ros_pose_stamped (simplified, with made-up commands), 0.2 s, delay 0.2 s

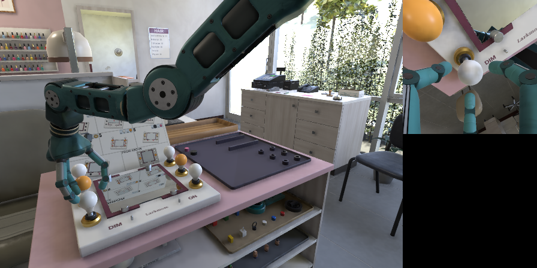R 574 165 120, -26 -3 -97, -96 -11 26, 63, tips 0 -40 152, 35 20 152, -34 20 152. Base. Camera 21 375 427, 60 -74 -30, -78 -62 -2
pose: {position: {x: 0.5742, y: 0.1649, z: 0.1199}, orientation: {x: 0.739, y: -0.660, z: -0.087, w: 0.100}}
gripper: {position: 0.0631}
thumb: {thumb_x: 0.0000, thumb_y: -0.0395, thumb_z: 0.1525}
index: {index_x: 0.0355, index_y: 0.0205, index_z: 0.1524}
middle: {middle_x: -0.0338, middle_y: 0.0195, middle_z: 0.1524}
base: {forward: 0.0000, left: 0.0000, turn_left: 0.000}

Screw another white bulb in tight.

pose: {position: {x: 0.5688, y: 0.1640, z: 0.0975}, orientation: {x: 0.739, y: -0.661, z: -0.086, w: 0.099}}
gripper: {position: 0.0495}
thumb: {thumb_x: 0.0000, thumb_y: -0.0311, thumb_z: 0.1525}
index: {index_x: 0.0292, index_y: 0.0172, index_z: 0.1524}
middle: {middle_x: -0.0277, middle_y: 0.0163, middle_z: 0.1523}
